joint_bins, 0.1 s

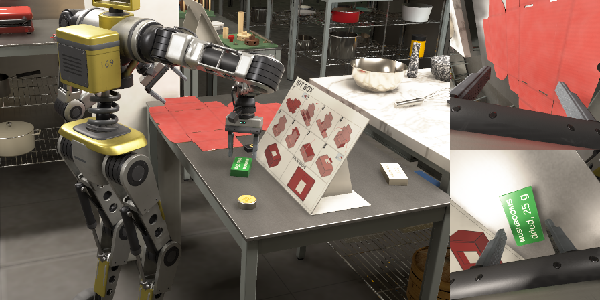R joints 66 82 -100 130 -113 74 -156, 253 -329 852, -11 -7 -99, -48 88 -1, 66. L joints -8 10 -5 136 26 -80 66, 398 139 929, 63 -40 -67, -48 47 -74, 110. Torso joints 453. Base. Camera -1051 -1400 1583, 69 61 -39, 67 -74 2

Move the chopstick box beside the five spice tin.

129 124 131 128 127 128 145 146 128 128 128 128 128 128 128 255 128 128 128 128
